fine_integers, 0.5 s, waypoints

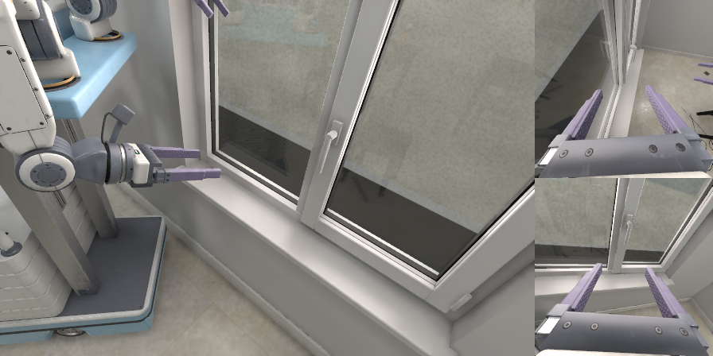R 617 -382 1092, 85 42 -32, 48 -87 13, 80. L 645 40 1289, 64 -43 -64, -49 -87 9, 80. Camera 649 -825 1428, 17 75 -64, 98 -14 11
61749,-38242,109174,-23007,-7017,-17092,8000,64495,4044,128889,25310,-6116,11463,8000

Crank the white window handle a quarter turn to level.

81423,-30503,103679,-20240,-7617,-16497,8000,64494,4046,128899,25308,-6121,11458,8000
